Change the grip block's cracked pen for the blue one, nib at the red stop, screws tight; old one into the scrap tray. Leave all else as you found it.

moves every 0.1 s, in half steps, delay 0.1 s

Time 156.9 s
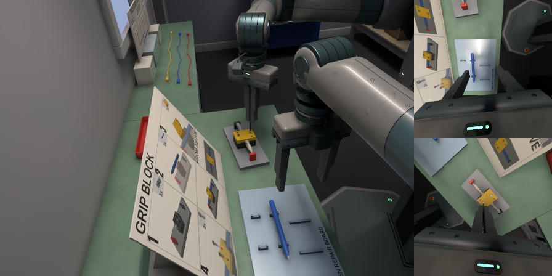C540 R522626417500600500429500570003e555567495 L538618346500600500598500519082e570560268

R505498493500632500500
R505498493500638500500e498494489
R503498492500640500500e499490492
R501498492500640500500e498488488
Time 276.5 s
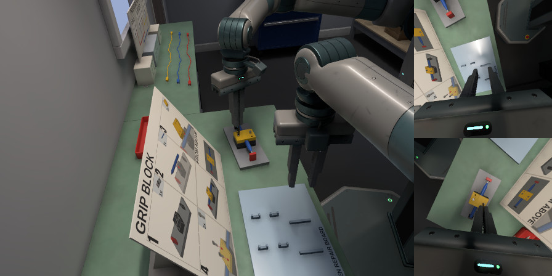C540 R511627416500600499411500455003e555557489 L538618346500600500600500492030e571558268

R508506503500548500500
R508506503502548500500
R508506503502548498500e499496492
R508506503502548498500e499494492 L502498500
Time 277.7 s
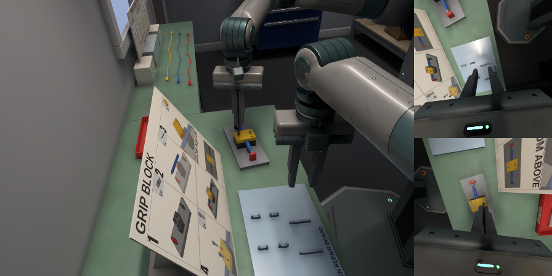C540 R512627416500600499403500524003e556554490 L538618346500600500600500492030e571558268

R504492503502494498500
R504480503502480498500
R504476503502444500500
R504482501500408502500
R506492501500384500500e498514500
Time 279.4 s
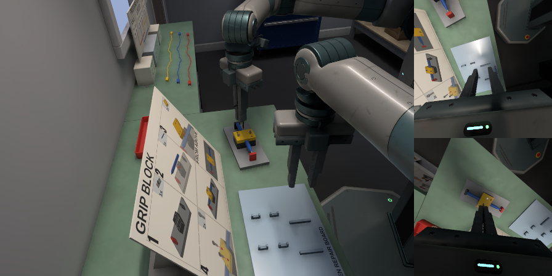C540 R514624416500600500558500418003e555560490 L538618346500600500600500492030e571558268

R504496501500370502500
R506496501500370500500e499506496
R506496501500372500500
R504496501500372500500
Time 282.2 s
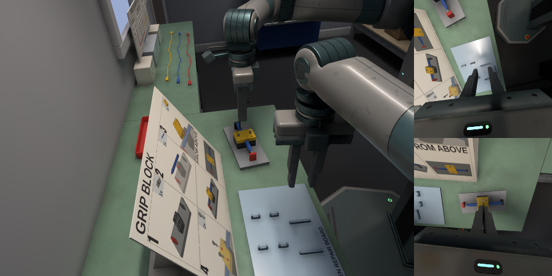C540 R514623415500600500512500599003e554565490 L538618346500600500600500492030e571558268

R494502499500622500500
R494502499500622500500e499498492
R496502499500622500500
R496502499500622500500
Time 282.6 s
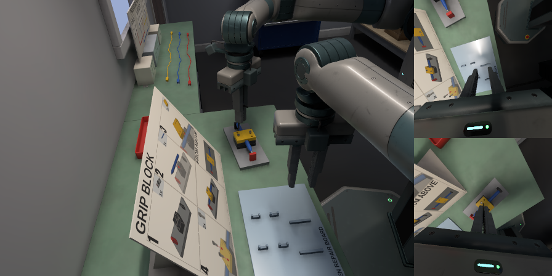C540 R513624415500600500576500566003e554565489 L538618346500600500600500492030e571558268

R496502499500622500500e499496492
R496504499500620500500
R496502497500620500500
R496502497500622500500e500492490
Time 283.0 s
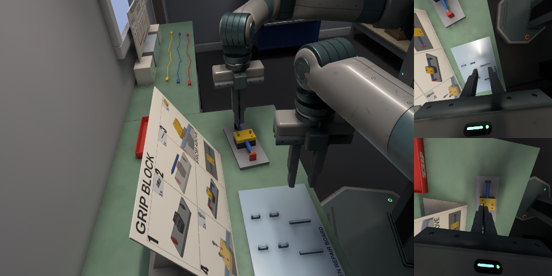C540 R512625414500600500600500498003e554564488 L538618346500600500600500492030e571558268

R496502497500622500500
R494502499500620500500
R496502499500610500500
R496504501500596500500e499496492
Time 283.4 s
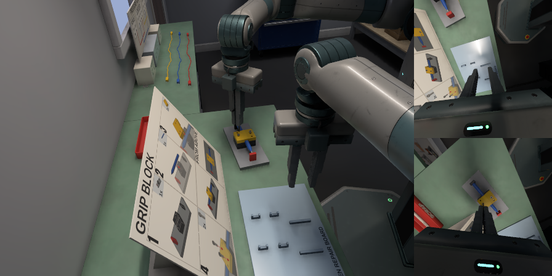C540 R511625414500600500573500431003e554562487 L538618346500600500600500492030e571558268

R500506500500566500500
R500510500500536500500
R502512500
R502514502500504500500
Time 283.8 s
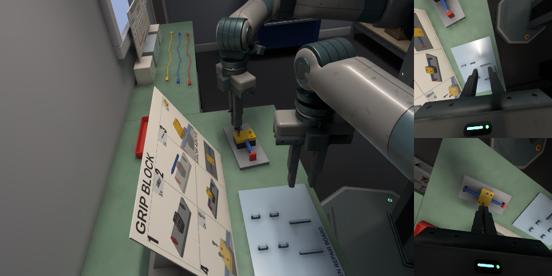C540 R510627413500600500542500409003e554562486 L538618346500600500600500492030e571558268

hold
hold
hold
R504506503500508500500
R503506505500516500500
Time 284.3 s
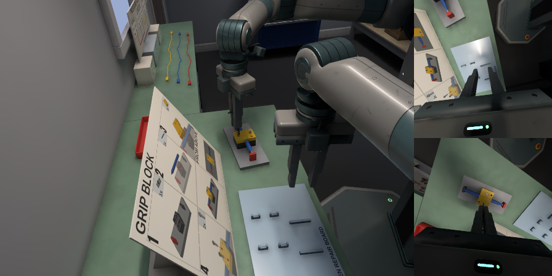C540 R510627413500600500542500409003e554562486 L538618346500600500600500492030e571558268

R501504504500530500500
R501504504500540500500
R501504504500546500500
R503504505500548502500
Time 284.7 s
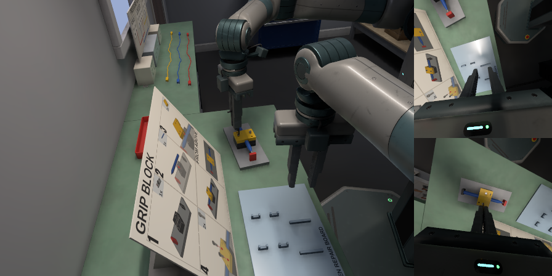C540 R510627414500600500527500404003e554563486 L538618346500600500600500492030e571558268

R503504507500548500500
R503506507500548500500
R503506507500548500500e500496500
R503506505500548500500
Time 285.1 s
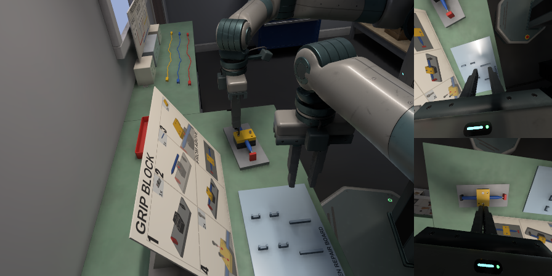C540 R510627414500600500499500400003e554562487 L538618346500600500600500492030e571558268

R503504505500548500500
R503506505500550500500
R503504505500550500500
R503504505500548500500
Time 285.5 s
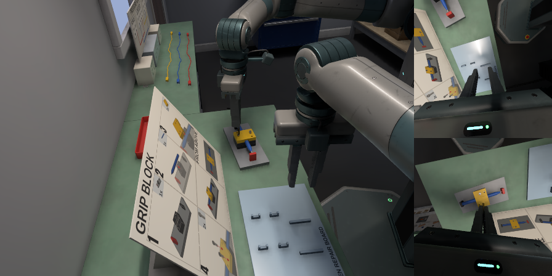C540 R510627415500600500470500405003e554561488 L538618346500600500600500492030e571558268

R503504505500548500500
R503504505500548500500
R505504505502548500500
R505504505502548500500e501492496
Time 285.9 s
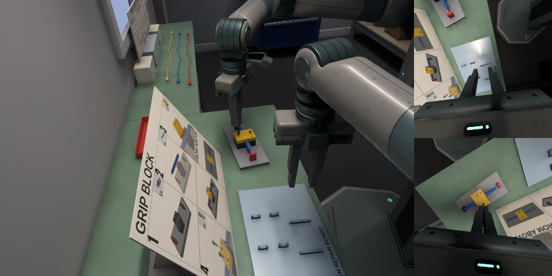C540 R510627415501600499443500418003e554561488 L538618346500600500600500492030e571558268

R506504503502548500500
R506506503500550500500
R506506503500550502500
R506506503500550502500
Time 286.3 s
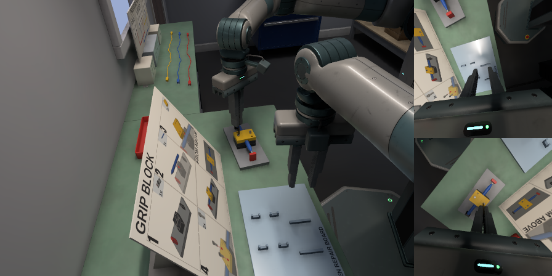C540 R510627416500600500422500438003e555559489 L538618346500600500600500492030e571558268

R506506503500548500500
R506506503500548500500
R506506503500548500500
R506506503500548500500
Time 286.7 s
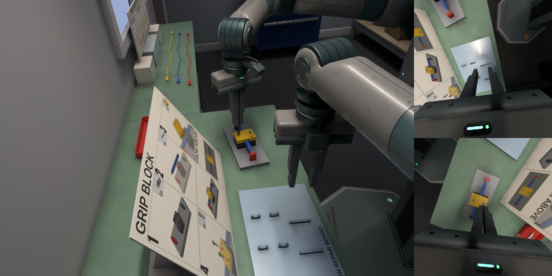C540 R511627416500600500407500463003e555559489 L538618346500600500600500492030e571558268

R506506503500548500500e500496498
R506506503500548500500
R506504503500550500500
R506504503500550500500
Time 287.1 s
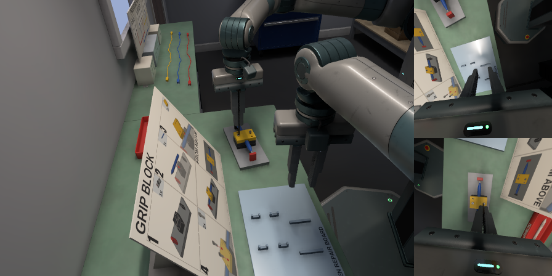C540 R512627416500600499400500492003e555557490 L538618346500600500600500492030e571558268

R506504503500548498500
R506504503500546500500
R504504501502532500500
hold
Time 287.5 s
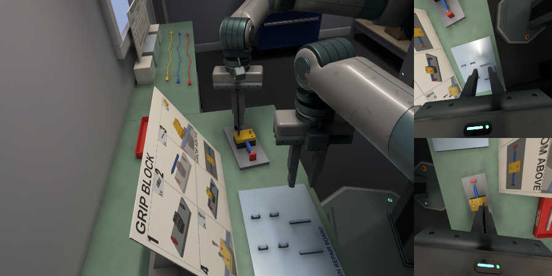C540 R512627416500600499402500521003e555557490 L538618346500600500600500492030e571558268

hold
hold
R502500502498494500500
R502494502498484500500
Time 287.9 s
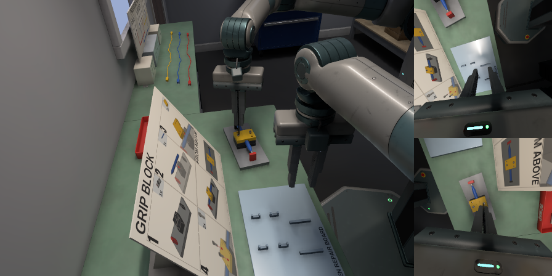C540 R512627416500600500404500528003e555556489 L538618346500600500600500492030e571558268

R499494504500460500500
R498494502500432500500e499506496
R496496501500402500500
R496496499500382500500
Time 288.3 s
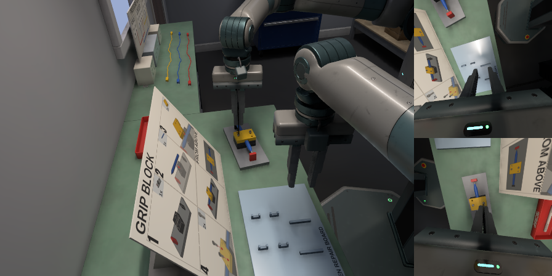C540 R512627416500600500400500508003e555557490 L538618346500600500600500492030e571558268

R496498499500370502500e495514491
R496498497500364502500
R497498495500362502500
R497498493500362500500
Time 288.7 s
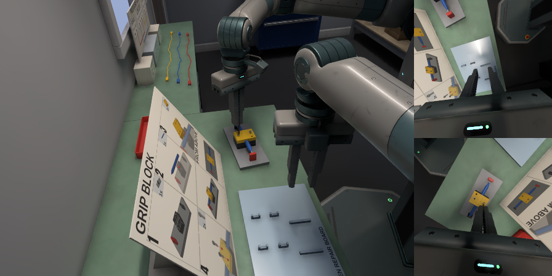C540 R510627416500600500422500437003e555559489 L538618346500600500600500492030e571558268

R499498494500364500500e495512483
R499498492500364500500
R503498492500380502500
R503500494500406502500
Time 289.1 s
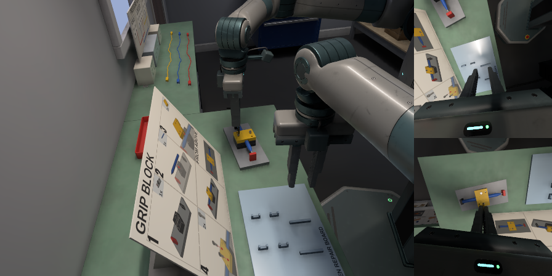C540 R510627414500600499494500400003e554561488 L538618346500600500600500492030e571558268

R504504499500442502500
R504510501500470500500
hold
R502508502
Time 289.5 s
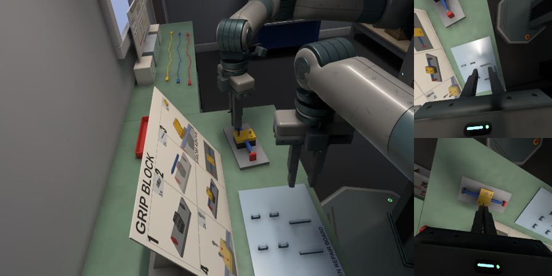C540 R510627414500600499537499407003e554563487 L538618346500600500600500492030e571558268

hold
hold
R502506502500510500500
R502506502500518500500
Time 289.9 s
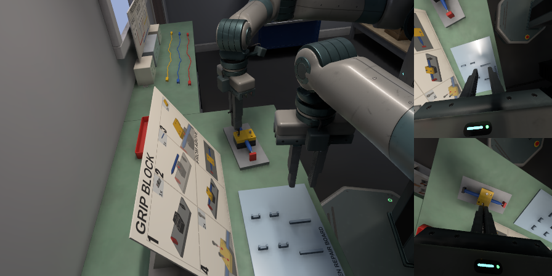C540 R510627413500600499538499408003e554563487 L538618346500600500600500492030e571558268

R501504504500532500500
R501504504500540500500e499496496
R501504504500546500500
R501504504500548500500
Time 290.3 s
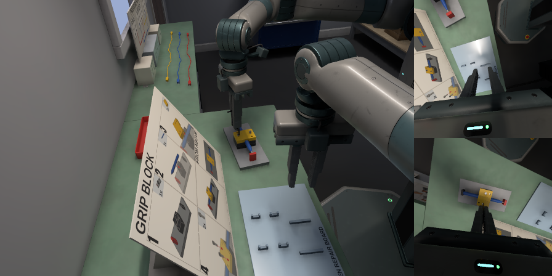C540 R510627414500600499524499403003e554563487 L538618346500600500600500492030e571558268

R501504506500550500500
R501504506500550500500
R503504507500550500500
R503504505502550500500
